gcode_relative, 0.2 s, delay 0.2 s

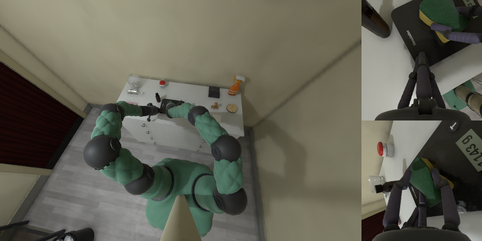R 659 208 48, 74 20 -64, -8 -92 -39, 49. L 593 293 33, 59 -33 -74, -11 -94 34, 2. Camera 37 13 947, 46 8 -88, 17 -99 0

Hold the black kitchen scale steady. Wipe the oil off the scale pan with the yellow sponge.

T1 G91 G1 X26.1 Y5.2 Z-0.1 A0.0 B0.0 C0.0 S48.0
T2 G91 G1 X0.0 Y-0.1 Z0.0 A0.0 B0.0 C0.0 S0.0
